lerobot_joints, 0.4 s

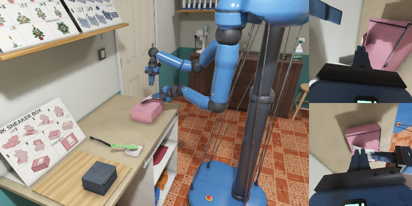R joints -12 32 81 11 -108 -73, 605 -63 212, 3 20 -98, -100 2 -3, 6. L joints -38 -3 93 -58 -41 155, 555 8 153, 94 -2 -34, -34 1 -94, 0. Torso joints 765. Base. Camera -20 1266 807, 37 -81 -46, -92 -40 -3
{"right_j1.pos": -11.9, "right_j2.pos": 31.8, "right_j3.pos": 81.2, "right_j4.pos": 11.3, "right_j5.pos": -108.4, "right_j6.pos": -73.3, "right_grip.pos": 6, "left_j1.pos": -37.5, "left_j2.pos": -3.2, "left_j3.pos": 93.5, "left_j4.pos": -58.5, "left_j5.pos": -41.0, "left_j6.pos": 155.0, "left_grip.pos": 0, "t1.pos": 765.0, "forward.pos": 0.0, "left.pos": 0.0, "turn_left.pos": 0.0}

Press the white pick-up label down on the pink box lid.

{"right_j1.pos": -15.7, "right_j2.pos": 33.5, "right_j3.pos": 70.4, "right_j4.pos": 10.8, "right_j5.pos": -96.6, "right_j6.pos": -71.7, "right_grip.pos": 8, "left_j1.pos": -38.3, "left_j2.pos": -3.5, "left_j3.pos": 89.7, "left_j4.pos": -63.1, "left_j5.pos": -39.7, "left_j6.pos": 161.1, "left_grip.pos": 0, "t1.pos": 765.1, "forward.pos": -0.1, "left.pos": -0.1, "turn_left.pos": 0.0}
